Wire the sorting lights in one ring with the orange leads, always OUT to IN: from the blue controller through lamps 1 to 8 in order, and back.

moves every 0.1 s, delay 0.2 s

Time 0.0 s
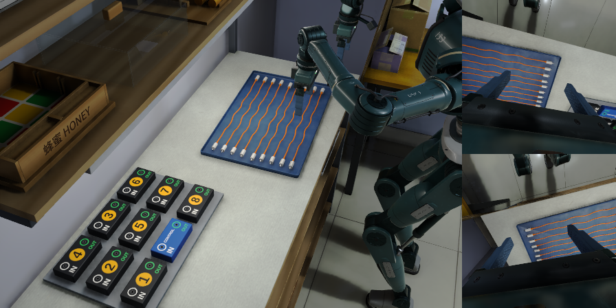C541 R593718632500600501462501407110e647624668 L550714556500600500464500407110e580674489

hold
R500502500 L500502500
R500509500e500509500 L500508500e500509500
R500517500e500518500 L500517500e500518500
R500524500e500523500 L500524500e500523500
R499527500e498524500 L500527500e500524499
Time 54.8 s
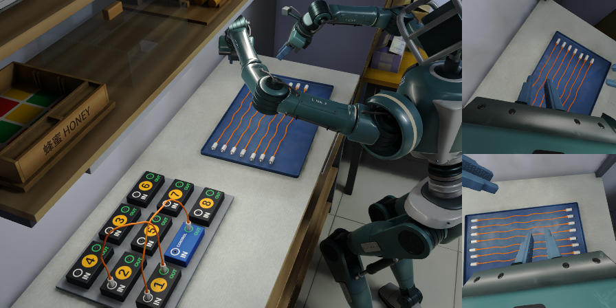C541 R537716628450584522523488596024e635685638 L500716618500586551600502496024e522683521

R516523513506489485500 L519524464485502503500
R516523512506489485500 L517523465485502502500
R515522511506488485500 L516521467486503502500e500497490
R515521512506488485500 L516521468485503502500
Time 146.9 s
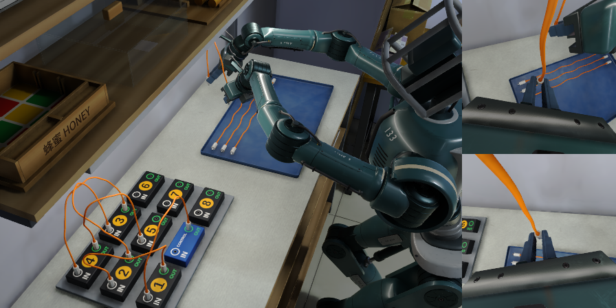C541 R474721594436576503504500600013e584694610 L491721569461577551579500561013e530680470

B503541517
B503540517
B503539516
R500500500 B503537516
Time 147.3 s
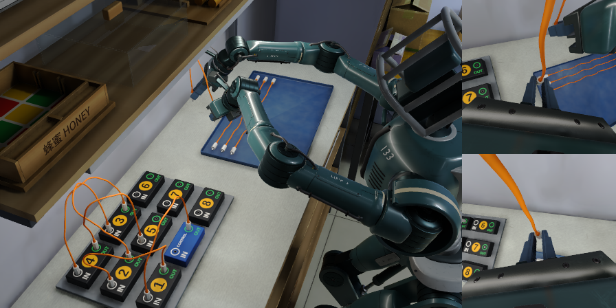C541 R464721573436576500500500600013e572694591 L482721549459577549577500564013e525681449

B503536515
B502535515
B502534514
B502531514
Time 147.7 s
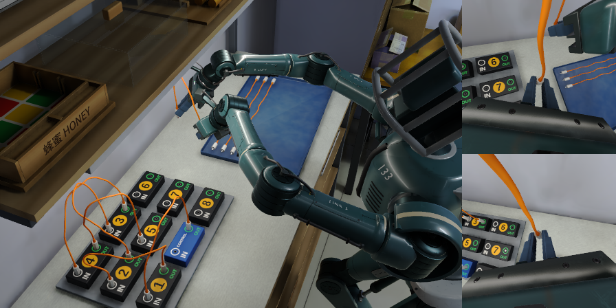C541 R453721548436576497495500600013e561694573 L473721524456577547573500568013e521681430

B503529513
B503527512
B502525510
B502523509
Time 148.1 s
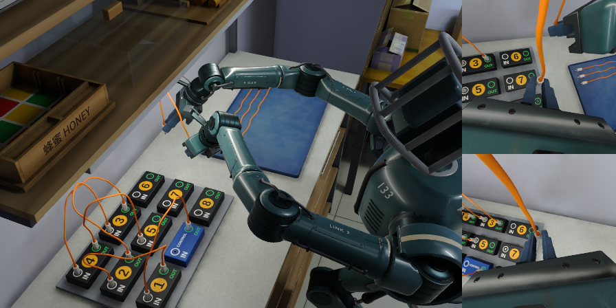C541 R447721530436576494491500600013e553694558 L467721508455577545571500571013e518681413

B502520508
B501517508
B501514506
B501512505
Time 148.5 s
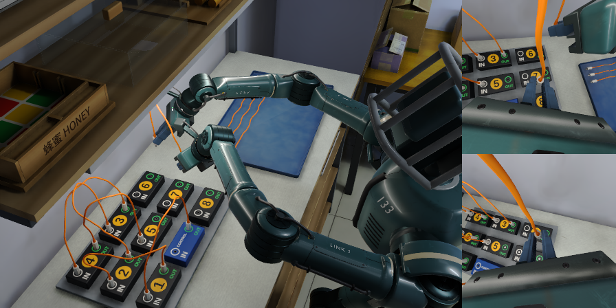C541 R441721515436576492488500599013e547694546 L463721493453577544568500573013e517681400

B501509504
B500506503
hold
hold
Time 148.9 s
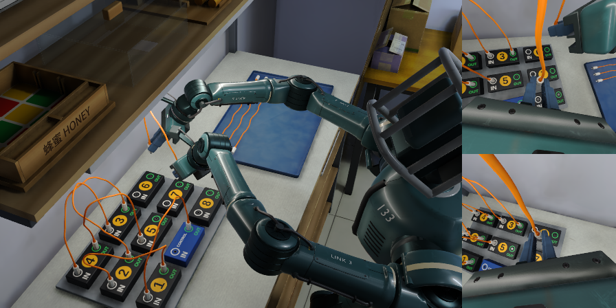C541 R439721508436576491486500599013e544694540 L461721486453577543567500574013e516681394

hold
hold
hold
hold
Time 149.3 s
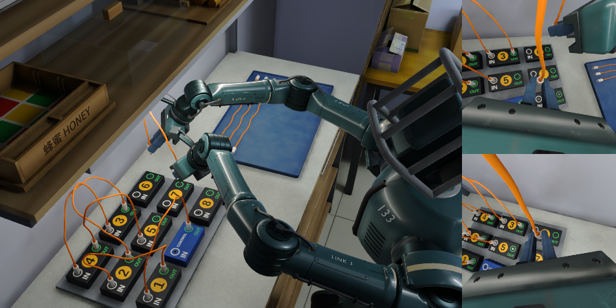C541 R439721507436576491486500599013e544694540 L461721486453577543567500574013e516681393

R489513492 L489513496
R479526484 L479526491500499500500
R476536481500499499500 L475535490
R480536486 L478536491
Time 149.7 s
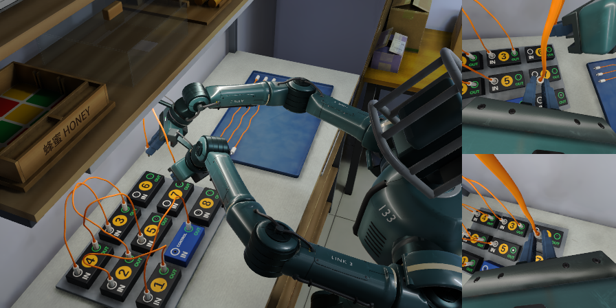C541 R437724505436576491486500599013e543694538 L458724485452577543567500574013e516682393

R484536492 L480537493
R487536496 L478536492
R490532499 L480532493
R493525500 L485526495
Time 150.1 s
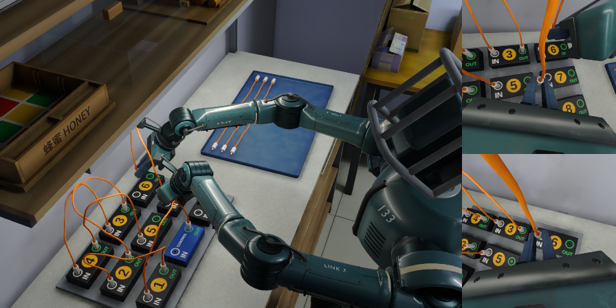C541 R429740500437577490485500599013e536701528 L449740480452577542567500575013e514691393

R497517500 L493518498
R500512500 L498511500
R500507500 L500506500
L500503500
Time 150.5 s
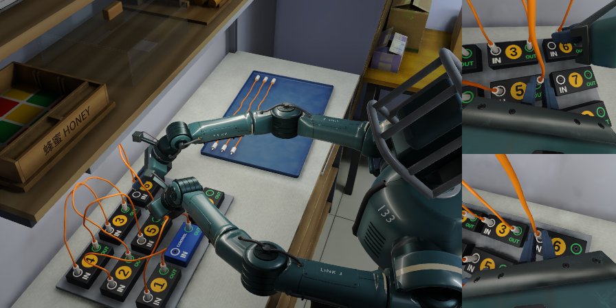C541 R426749499437577490485501599013e534706524 L443750478452577543567500575013e514699395

hold
hold
hold
hold
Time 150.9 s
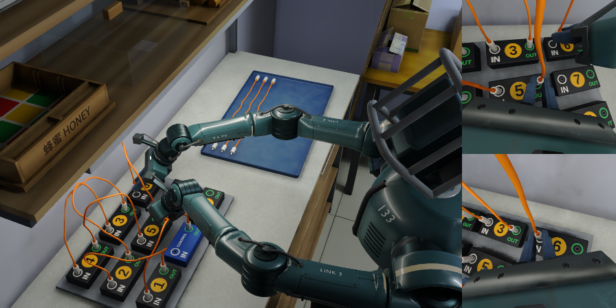C541 R426751499437577490486501599013e534707524 L443751478452577542567500575013e514700395

hold
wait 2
R501503499 L501504499
R501506498 L501507499501500500500
R501509498501500500500 L500510499
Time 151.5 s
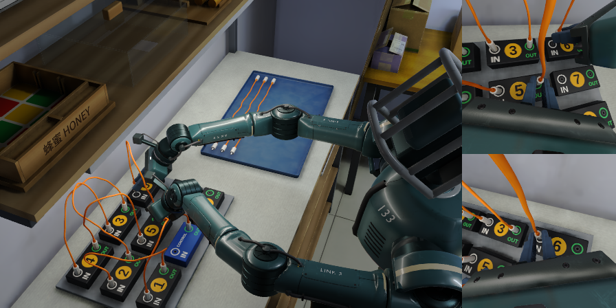C541 R426751499437577490485501599013e534707524 L443751478452577542567500575013e514700395

R500509499 L500510500
R500509500 L501509500
R501511501500500499500 L501510500499500499500
R501515501500500497500 L501514499498500498500
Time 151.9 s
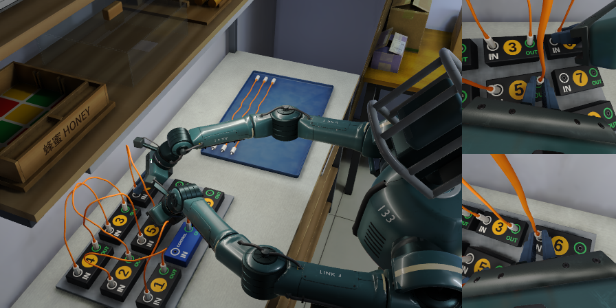C541 R426753499436576491486500599013e535708524 L443754478452576543567500575013e514702394

R501518500 L502516499
R502520499500500496500 L502518499497500497500
R502521499500499495500 L502520499
R502522500 L502518499497500496500
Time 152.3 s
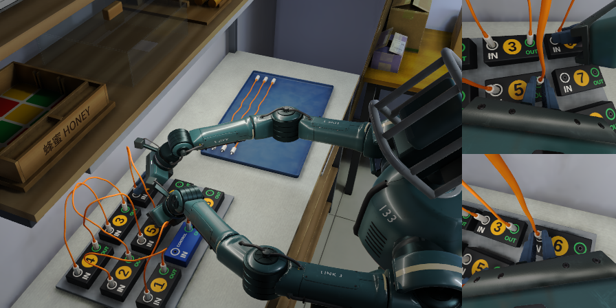C541 R426754499436576491486500599013e534709524 L443755478451576543567500575013e514703395

R502521500500500495500
hold
hold
R502511499500500497500 L501511499498500497500
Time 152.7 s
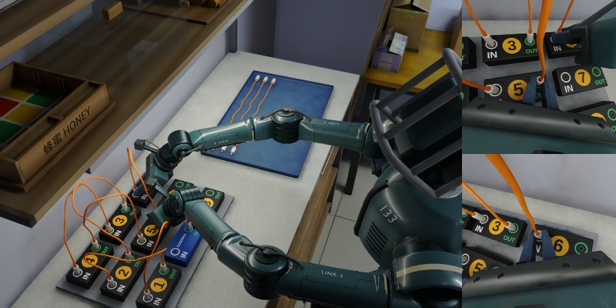C541 R426755499436576491485500599013e534710523 L443756478451576543567500575013e514703396

R501505499500500498500 L501505499499500498500
R501501500 L500502499
R500498500500499499500 L500499499500500499500
R500497500 L500498499
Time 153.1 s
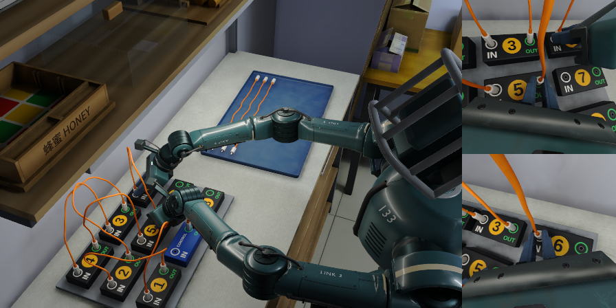C541 R426755499436576491486500599013e535710524 L443756478452576543567500575013e514703395

R500497499500500500500
hold
hold
hold
